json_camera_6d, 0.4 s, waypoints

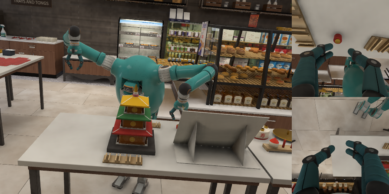R -475 -198 1597, -8 94 32, 99 6 9, 27, tips 0 -23 145, 12 22 147, -12 21 147. L 207 137 1522, -8 78 62, -100 -7 -3, 37, tips 0 28 146, 12 -26 146, -12 -26 147. Base. Camera 678, 8 -94 -32
{"right": {"position": [-0.475, -0.198, 1.597], "rotation": [-0.066, -0.326, 0.943, 0.994, 0.057, 0.090], "gripper": 0.027, "thumb": [0.000, -0.023, 0.145], "index": [0.012, 0.022, 0.147], "middle": [-0.012, 0.021, 0.147]}, "left": {"position": [0.207, 0.137, 1.522], "rotation": [-0.018, 0.619, -0.786, -0.997, -0.073, -0.035], "gripper": 0.037, "thumb": [0.000, 0.028, 0.146], "index": [0.012, -0.026, 0.146], "middle": [-0.012, -0.026, 0.147]}, "base": [0.000, 0.000, 0.000]}

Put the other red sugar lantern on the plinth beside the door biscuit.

{"right": {"position": [-0.475, -0.198, 1.597], "rotation": [-0.066, -0.326, 0.943, 0.994, 0.057, 0.090], "gripper": 0.027, "thumb": [0.000, -0.023, 0.145], "index": [0.012, 0.022, 0.147], "middle": [-0.012, 0.021, 0.147]}, "left": {"position": [0.214, 0.142, 1.527], "rotation": [-0.211, 0.608, -0.766, -0.977, -0.139, 0.159], "gripper": 0.038, "thumb": [0.000, 0.028, 0.145], "index": [0.012, -0.026, 0.146], "middle": [-0.012, -0.026, 0.147]}, "base": [0.000, 0.000, 0.000]}
